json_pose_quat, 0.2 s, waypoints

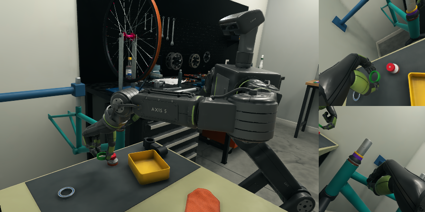R 526 -92 17, 62 35 -70, 61 33 72, 0, tips 15 42 123, 21 51 126, 4 50 125, -12 51 122, -28 53 109. L 543 282 67, 1 -1 -100, -82 57 -1, 29, tips 15 -24 124, 24 -69 125, 6 -68 125, -10 -42 56, -22 -42 51. Base. Camera 414 896 414, -6 -96 -28, -100 4 6
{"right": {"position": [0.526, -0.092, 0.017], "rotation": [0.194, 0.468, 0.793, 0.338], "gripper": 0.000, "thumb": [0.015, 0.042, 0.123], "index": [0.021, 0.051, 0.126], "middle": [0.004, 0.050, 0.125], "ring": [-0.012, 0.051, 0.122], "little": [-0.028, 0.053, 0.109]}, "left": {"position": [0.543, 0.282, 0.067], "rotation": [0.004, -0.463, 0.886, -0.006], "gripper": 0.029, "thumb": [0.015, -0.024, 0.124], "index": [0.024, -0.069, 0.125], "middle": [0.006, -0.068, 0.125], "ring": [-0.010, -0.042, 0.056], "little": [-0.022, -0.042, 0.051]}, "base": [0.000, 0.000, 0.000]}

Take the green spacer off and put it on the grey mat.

{"right": {"position": [0.526, -0.092, 0.018], "rotation": [0.194, 0.469, 0.792, 0.339], "thumb": [0.016, 0.044, 0.123], "index": [0.020, 0.048, 0.124], "middle": [0.004, 0.049, 0.125], "little": [-0.028, 0.054, 0.109]}, "left": {"position": [0.545, 0.286, 0.032], "rotation": [0.005, -0.463, 0.886, -0.005], "gripper": 0.015, "thumb": [0.016, -0.033, 0.122], "index": [0.023, -0.064, 0.124], "middle": [0.006, -0.065, 0.124], "ring": [-0.010, -0.042, 0.057], "little": [-0.021, -0.042, 0.051]}}
